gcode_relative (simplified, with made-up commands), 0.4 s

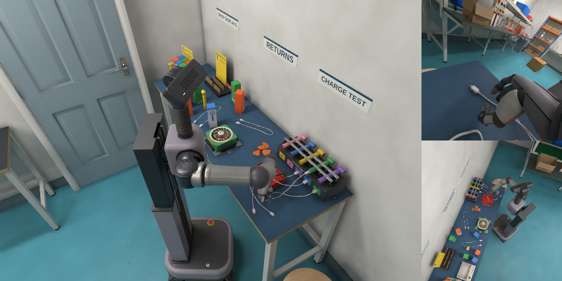R 419 -73 40, 30 -26 -92, -66 -75 0, 14, tips 14 21 90, 14 58 92, 5 36 62, -8 34 55. Base. Camera 285 -910 1260, -10 72 -69, 99 6 -9

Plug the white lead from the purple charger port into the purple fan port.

G91 G1 X-10.4 Y-14.2 Z-5.2 A0.5 B0.6 C-6.7 S13.6
